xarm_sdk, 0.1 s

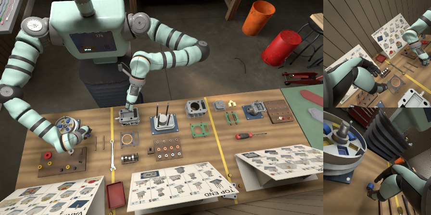R 439 -128 27, 0 0 -100, -87 50 0, 15, tips 13 20 105, 13 59 106, 5 36 62. L 407 135 279, -5 -26 -97, -98 17 0, 30, tips 13 -18 105, 18 -61 105, 4 -60 105. Base. Camera 775 202 965, -43 10 -89, 14 99 5
right.set_servo_cartesian([439.3, -128.1, 27.5, -180.0, 0.2, -120.1])
right.set_gripper_position(159)
right.move_thumb(13.1, 20.0, 104.5)
right.move_index(12.9, 59.0, 105.9)
right.move_middle(5.1, 36.4, 62.1)
left.set_servo_cartesian([406.5, 135.2, 279.0, 179.9, -15.2, -100.0])
left.set_gripper_position(314)
left.move_thumb(13.3, -18.2, 104.8)
left.move_index(17.7, -60.8, 105.2)
left.move_middle(3.5, -60.4, 105.1)
base.move(0.0, 0.0, 0.0)

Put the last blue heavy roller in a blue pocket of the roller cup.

right.set_servo_cartesian([436.9, -129.7, 21.0, -179.9, 0.5, -120.5])
right.set_gripper_position(161)
right.move_thumb(13.0, 20.1, 104.5)
right.move_index(12.9, 59.6, 105.8)
right.move_middle(5.1, 36.5, 62.3)
left.set_servo_cartesian([406.7, 135.1, 278.9, 179.9, -15.2, -100.0])
left.set_gripper_position(315)
left.move_thumb(13.1, -18.2, 104.9)
left.move_index(17.7, -60.4, 105.3)
left.move_middle(3.5, -61.1, 105.3)
base.move(0.0, -0.2, 0.0)
